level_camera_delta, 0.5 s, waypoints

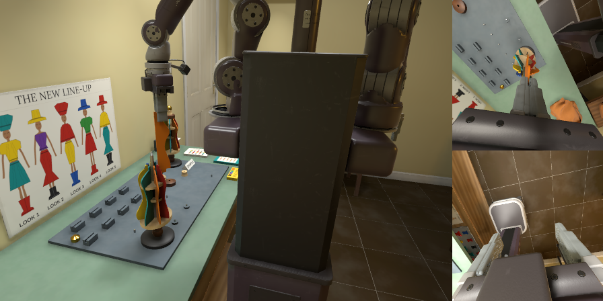R 534 271 907, 0 100 0, 96 0 -26, 94. L -184 192 779, 1 100 0, 53 -1 -85, 3. Base. Camera 621, 1 35 94, 100 -2 0

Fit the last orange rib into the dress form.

R500500500 L501597501498507502497
